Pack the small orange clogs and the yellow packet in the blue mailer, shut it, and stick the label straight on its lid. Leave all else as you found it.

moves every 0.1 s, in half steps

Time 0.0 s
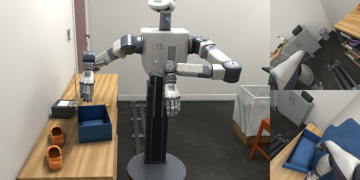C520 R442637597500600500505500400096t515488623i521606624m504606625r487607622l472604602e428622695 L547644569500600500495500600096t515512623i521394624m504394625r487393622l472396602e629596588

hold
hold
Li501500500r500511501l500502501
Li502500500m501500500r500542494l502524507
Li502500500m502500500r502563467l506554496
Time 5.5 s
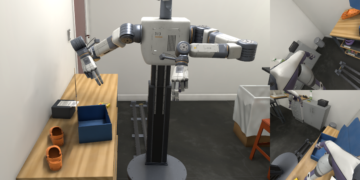C520 R450617619536588530528520406096t515488623i523606624m506606625r490540566l479539560e430602701 L554615552511599496534500594096t515512623i523394624m506394625r490459566l479461560e640566581

B525501454
B530503448
B534505442
R500500497500500500500 B537507436
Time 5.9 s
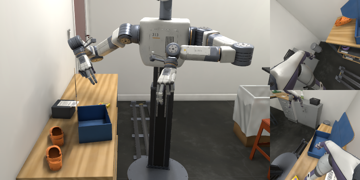C520 R443617622540588524513520403096t515488623i523606624m506606625r490540566l479539560e435603706 L535615541511599495547500588096t515512623i523394624m506394625r490459566l479461560e625566556

B540510432
B543512428
B547515424
B548519421
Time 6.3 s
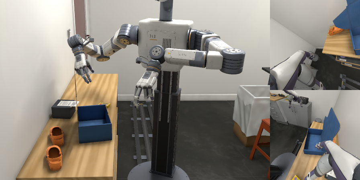C520 R437617627544589515492520402096t515488623i523606624m506606625r490540566l479539560e447603710 L511615528509599492565500576096t515512623i523394624m506394625r490459566l479461560e602566523

B549524419
B550527416
B551531414
B549535413
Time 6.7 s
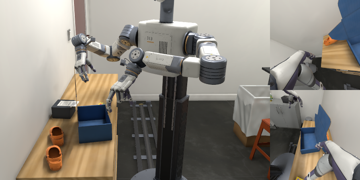C520 R437617630546589503469520407096t515488623i523606624m506606625r490540566l479539560e467603709 L485615516507599491581500558096t515512623i523394624m506394625r490459566l479461560e572566490

B547538413
B543540414
B540543414
B537544416
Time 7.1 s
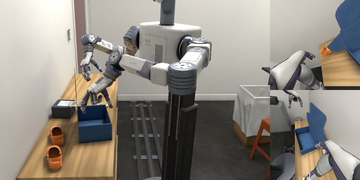C520 R444617633546588492446520418096t515488623i523606624m506606625r490540566l479539560e494603702 L461615511505599489593499536096t515512623i523394624m506394625r490459566l479461560e539566464

B533545418
B529545419
B524543423
B520541427
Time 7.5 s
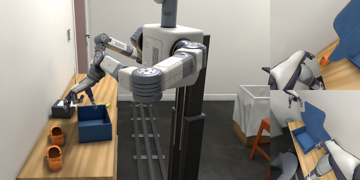C520 R457617634543588481428520433096t515488623i523606624m506606625r490540566l479539560e521603690 L444616512502599488599499513096t515512623i523394624m506394625r490459566l479461560e509566448

B516539431
B513537435
B510534440
B507530446
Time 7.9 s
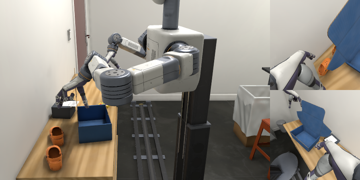C520 R472617635538588473417520448096t515488623i523606624m506606625r490540566l479539560e545603677 L436615517500599488600499493096t515512623i523394624m506394625r490459566l479461560e487566442

B505526452
B504522458
B503518464
B501515470
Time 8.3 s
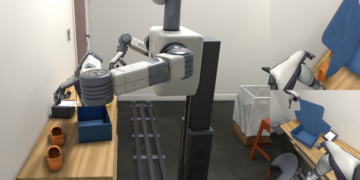C520 R483617635534588468411520459096t515488623i523606624m506606625r490540566l479539560e561603667 L432615523498599488598500481096t515512623i523394624m506394625r490459566l479461560e473566441

B500512478
B501508485
B501504492
hold
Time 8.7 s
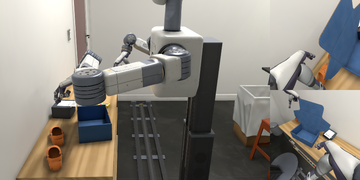C520 R487616635533589467409520464096t515488623i523606624m506606625r490540566l479539560e567603663 L431615525497599488597500476096t515512623i523394624m506394625r490459566l479461560e468566442

hold
hold
hold
hold
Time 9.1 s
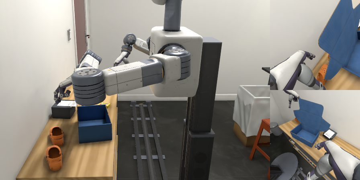C520 R487617635533588467409520464096t515488623i523606624m506606625r490540566l479539560e567603663 L431615525497599488597500476096t515512623i523394624m506394625r490459566l479461560e468566442

hold
hold
hold
hold
hold
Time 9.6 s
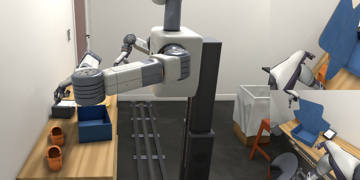C520 R487617635533588467409520464096t515488623i523606624m506606625r490540566l479539560e567603663 L431615525497599488597500476096t515512623i523394624m506394625r490459566l479461560e468566442

L491516495494510498500
L484534492488520495500
L477550486485530493500
L476554485485534493500
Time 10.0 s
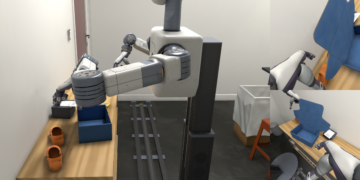C520 R487617635533588467409520464096t515488623i523606624m506606625r490540566l479539560e567603663 L428621524498598482593495464096t515512623i523394624m506394625r490459566l479461560e468568441

L476556485484536494500
L476556485485536496500
L477556486486538499500e503506497
L479554488487538500500
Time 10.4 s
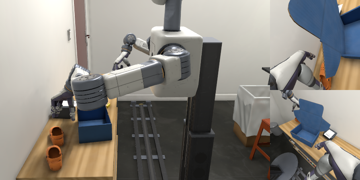C520 R487617635533588467409520464096t515488623i523606624m506606625r490540566l479539560e567603663 L423633520496596472581487443096t515512623i523394624m506394625r490459566l479461560e469570441

L481554489487538500500
L482556490489538501500
L482556490489538501500
L482552493489538504500
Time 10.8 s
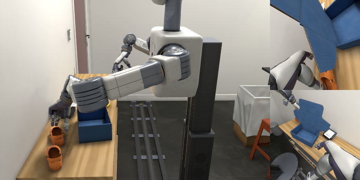C520 R487617635533588467409520464096t515488623i523606624m506606625r490540566l479539560e567603663 L419644518487593466563481425096t515512623i523394624m506394625r490459566l479461560e469572441

L485548496492534504500
L490540497493530505500
L496522499496518502500
hold
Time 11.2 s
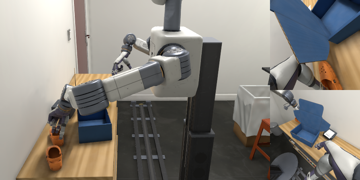C520 R487617635533588467409520464096t515488623i523606624m506606625r490540566l479539560e567603663 L417651517478591465547478414096t515512623i523394624m506394625r490459566l479461560e469575442

L500500500
hold
hold
L494516498
L490530497501502498500e499508504
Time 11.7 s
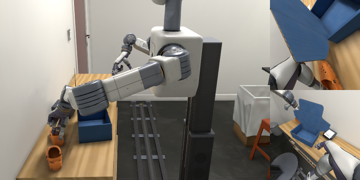C520 R487617635533588467409520464096t515488623i523606624m506606625r490540566l479539560e567603663 L416653517478591465547478414096t515512623i523394624m506394625r490459566l479461560e469575442

L485544493e499514507
L483546489503502500500e501518506
L486552489
L486552489501502498500
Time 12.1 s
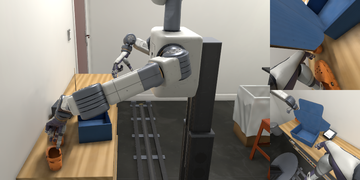C520 R487617635533588467409520464096t515488623i523606624m506606625r490540566l479539560e567603663 L413663515478592466545479413096t515512623i523394624m506394625r490459566l479461560e469579444

L488544490
L490538490501502498500
L495524493502502501500
hold
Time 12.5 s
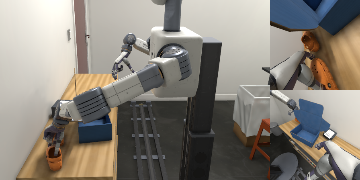C520 R487617635533588467409520464096t515488623i523606624m506606625r490540566l479539560e567603663 L411670513478592467544479413096t515514623i523394624m506394625r490459566l479461560e469583445

hold
Li500508501m500506500
Li500515501m500512500
Li501514500m500512500
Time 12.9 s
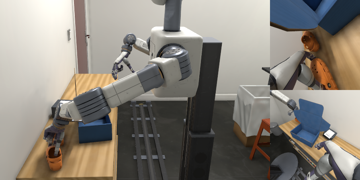C520 R487617635533588467409520464096t515488623i523606624m506606625r490540566l479539560e567603663 L411670513478592467544479413095t515514622i523404625m506403625r490459566l479461560e469583445

Li501507500m500512500
Li500498501m500512500
Lt501494502i499504501m501500500
Lt500488504i499507501m500501500r500500498l500500498
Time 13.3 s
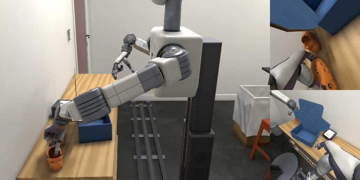C520 R487617635533588467409520464096t515488623i523606624m506606625r490540566l479539560e567603663 L411670514478592467544479413093t515514622i524406626m506407626r490459566l479461560e469583445

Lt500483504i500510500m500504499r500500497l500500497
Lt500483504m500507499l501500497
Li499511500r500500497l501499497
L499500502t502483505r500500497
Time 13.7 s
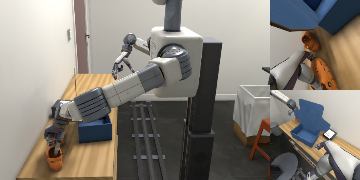C520 R487617635533588467409520464096t515488623i523606624m506606625r490540566l479539560e567603663 L411669513478592467544479413092t513513622i524404625m506407625r490460562l479460556e469583445

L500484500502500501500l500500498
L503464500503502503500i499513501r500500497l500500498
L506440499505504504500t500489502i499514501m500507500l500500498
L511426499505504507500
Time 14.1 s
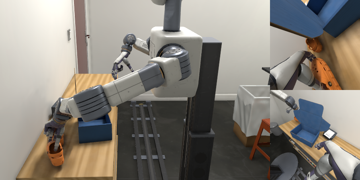C520 R487617635533588467409520464096t515488623i523606624m506606625r490540566l479539560e567603663 L412661513476592470543482411086t516508624i524405625m506409625r491460559l479460553e470580442

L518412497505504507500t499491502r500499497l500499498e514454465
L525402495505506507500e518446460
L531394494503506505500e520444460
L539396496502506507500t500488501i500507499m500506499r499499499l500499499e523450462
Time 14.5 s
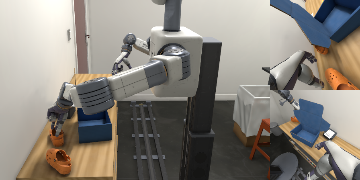C520 R487617635533588467409520464096t515488623i523606624m506606625r490540566l479539560e567603663 L417641512470592473540487409068t515499626i523418626m506414625r491459557l479459552e474570433

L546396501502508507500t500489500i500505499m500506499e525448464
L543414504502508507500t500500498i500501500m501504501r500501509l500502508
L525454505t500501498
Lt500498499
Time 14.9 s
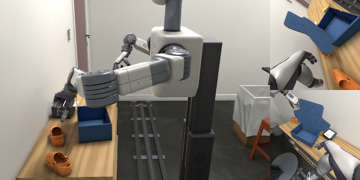C520 R488617635533588467409520464096t515488623i523606624m506606625r490540566l479539560e567603663 L424627513465590476537490408059t515494625i523420625m507419626r490460565l478461559e478562428

L498502499t500496500
L498502499i500503500m500504499l501500500
Lt500497500i501500500m500501500
Lt500501499i500495500m500496500
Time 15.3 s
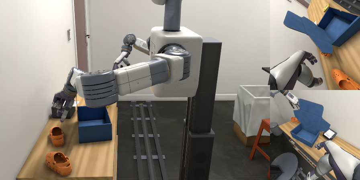C520 R487617635533588467409520464096t515488623i523606624m506606625r490540566l479539560e567603663 L424627513465591476537489408054t515489625i524421626m507421625r490460566l479461559e478562428

L497502497500498497500t500513499i500483500m500482500
L492510494498494496500t500523498i500478500m500474500
L486516489498488493500i500483499
L482522485498484490500i500490498
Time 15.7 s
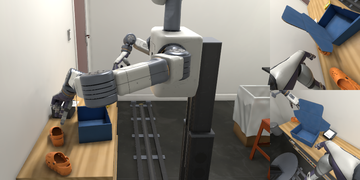C520 R487617635533588467409520464096t515488623i523606624m506606625r490540566l479539560e567603663 L422629511470591473542487410096t515511623i524398626m507395626r490460566l479461559e477562428

L480524483499484489500
L481526482500482487500
L480526481500482487500
L480526481499482489500
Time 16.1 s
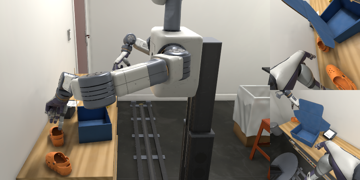C520 R487617635533588467409520464096t515488623i523606624m506606625r490540566l479539560e567603663 L419634507482594470551483416096t515512623i524397625m507394626r490460566l479461559e476564430

L480526481499482489500
L483524480499480489500
L481524479499480489500
L484524479499482489500
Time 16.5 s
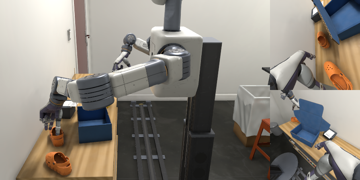C520 R487617635533588467409520464096t515488623i523606624m506606625r490540566l479539560e567603663 L415640503494594467560477424096t515512623i524397625m507394626r490460566l479461559e474566432

L484524479500482487500
L484524479500482487500
L484524479500482490500
L485524477500482490500
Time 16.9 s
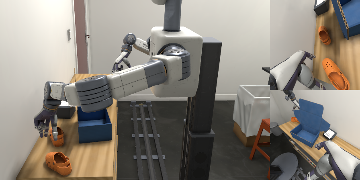C520 R487617635533588467409520464096t515488623i523606624m506606625r490540566l479539560e567603663 L413645499506594468567472432096t515512623i524397625m507394626r490460566l479461559e473568434

L488520480500482490500
L490518484501486493500e492500509
L492512491501492496500e495498506
hold
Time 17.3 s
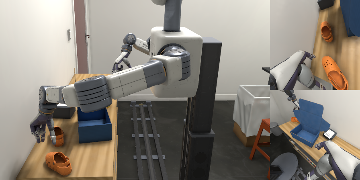C520 R487617635533588467409520464096t515488623i523606624m506606625r490540566l479539560e567603663 L411648496513594469572469437096t515512623i524397625m507394626r490460566l479461559e472569436

hold
hold
hold
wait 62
L503518503500498497500
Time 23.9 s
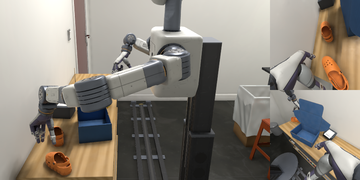C520 R487617635533588467409520464096t515488623i523606624m506606625r490540566l479539560e567603663 L411648496513594469572469437096t515512623i524396625m507394626r490460566l479461559e472569436

L505536507
L507552511
L505554512500500497500
L508558512501500496500
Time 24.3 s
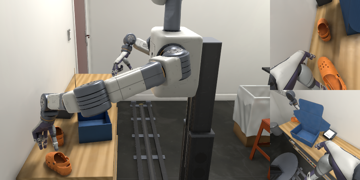C520 R487617635533588467409520464096t515488623i523606624m506606625r490540566l479539560e567603663 L412658498516594469571467438096t515512623i524396625m507394626r490460566l479461559e471574438

L511558512
L512554510500498497500
L511544509
L506526505
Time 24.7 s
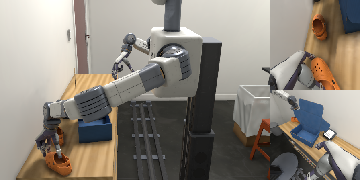C520 R487617635533588467409520464096t515488623i523606624m506606625r490540566l479539560e567603663 L415668500518593469571466439096t515512623i524396625m507394626r490460566l479461559e470580441

hold
hold
Lt500490502i500505501m500506500
Lt500483502i500512501m500512500
Li500510500m500511500
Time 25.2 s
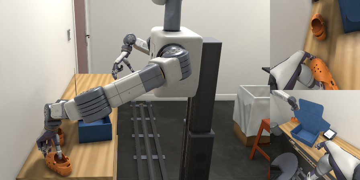C520 R487617635533588467409520464096t515488623i523606624m506606625r490540566l479539560e567603663 L415669500518593469571466438088t515504625i524402627m507400626r490460566l479461559e471581442

Lt500501500i500498499m500511500
Lt500499500i500499500m500501500
Lt500491501i499502501m500502500r500500499l500500499
Lt500482501i499506501m500504500r500500497l500500497
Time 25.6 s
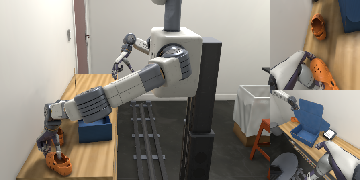C520 R487617635533588467409520464096t515488623i523606624m506606625r490540566l479539560e567603663 L415669500518593469571466438084t515502624i524401626m507403625r490460565l479461559e471581442

Lt500484501m500507500
Li500508501m500510500r500500497l501500497
Li500509501m500511499r500500497l501499498
Ll501499498
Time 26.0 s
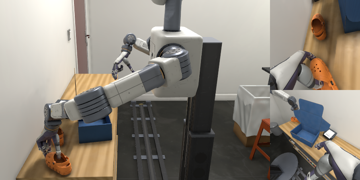C520 R487617635533588467409520464096t515488623i523606624m506606625r490540566l479539560e567603663 L415668500518593469571466438079t515497625i524402626m507404625r491460561l479461555e471581442

L497490497502502501500r500500497l500500498
L495476493e499480492
L495460488502504504500m500509500r499499497l500500498
L496454486502504504500
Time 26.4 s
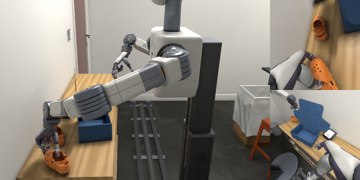C520 R487617635533588467409520464096t515488623i523606624m506606625r490540566l479539560e567603663 L414664499516594470571468437079t515497625i524403626m507404625r490460558l479460553e471578440

L495458488502504504500
L495468491r500499499l500499499
L498482493
hold
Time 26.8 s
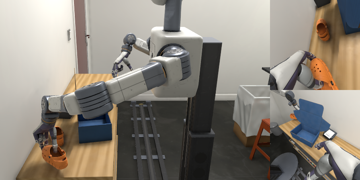C520 R487617635533588467409520464096t515488623i523606624m506606625r490540566l479539560e567603663 L413658497514594470570470436079t515497625i524403626m507404625r490458557l479459552e472575437

Lr500499499l500499499
L500500500
hold
L509494502501502498500
L527484505504502495500
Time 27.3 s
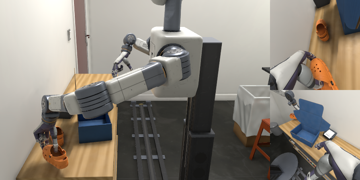C520 R487617635533588467409520464096t515488623i523606624m506606625r490540566l479539560e567603663 L414657497514595471569469435079t515497625i524403626m507404625r490458556l478458551e473574436

L550468508506502489500
L572454513507504482500
L587444517505510481500e519468471
L593442523504514483500
